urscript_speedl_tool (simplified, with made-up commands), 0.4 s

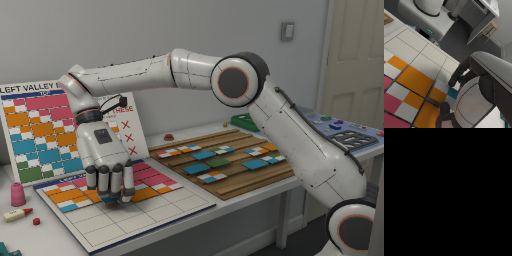R -186 449 849, -4 100 8, 61 9 -79, 26, tips 23 33 155, 24 97 157, 9 63 91, -14 60 82, -30 58 74. Base. Camera 479, 1 30 96, 100 -2 0

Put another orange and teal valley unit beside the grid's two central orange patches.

speedl(in_tool([-0.003, -0.001, -0.001, 0.00, 0.00, 0.00]), a=5)
rq_move(234)
set_thumb([0.000, 0.000, 0.000])
set_index([0.000, 0.000, 0.000])
set_middle([0.000, 0.000, 0.000])
set_ring([0.000, 0.000, 0.000])
set_little([0.000, 0.000, 0.000])
set_base([0.000, 0.000, 0.000])
